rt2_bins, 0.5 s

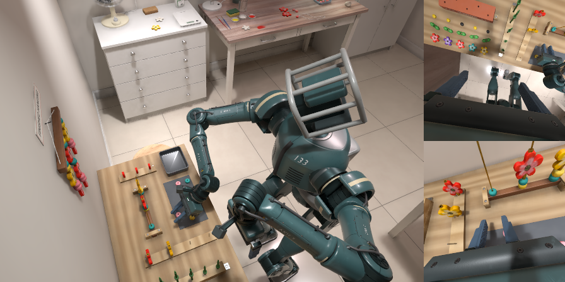R 537 -79 55, 71 0 -71, -2 -100 -1, 31. L 416 206 369, 0 0 -100, 0 -100 0, 110. Base. Camera 633 484 1165, -27 -59 -76, -91 40 0

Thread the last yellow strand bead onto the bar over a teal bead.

0 80 135 124 128 128 128 182 128 128 128 128 128 128 0 128 128 128
